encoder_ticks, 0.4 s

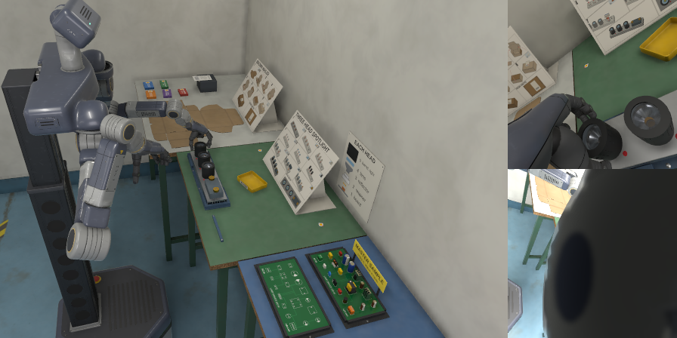R joints 98 64 -31 141 126 -108 0, 210 -231 367, 0 0 -100, 68 73 1, 96, tips 15 -12 123, 21 106 124, 4 106 125, -13 107 122, -28 104 102. L joints 81 42 -94 100 23 -63 33, 484 309 89, -1 0 -100, -98 -18 1, 65, tips 16 -7 124, 24 -87 125, 6 -87 125, -10 -41 60, -22 -40 55. Torso joints 658. Base. Camera 161 -1283 1106, 29 77 -57, 95 -31 7
3164,2780,1701,3654,3478,818,2050,96,15,-12,123,21,106,124,4,106,125,-13,107,122,-28,104,102,2965,2525,982,3187,2308,1326,2423,65,16,-7,124,24,-87,125,6,-87,125,-10,-41,60,-22,-40,55,658,0,0,2048

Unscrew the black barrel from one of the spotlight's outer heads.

3163,2781,1701,3654,3478,818,2051,96,15,-12,123,21,106,124,4,106,125,-13,107,122,-28,104,102,2957,2703,943,3062,2855,1493,1788,66,16,-6,124,24,-87,125,6,-86,125,-10,-41,65,-22,-40,58,658,0,0,2048
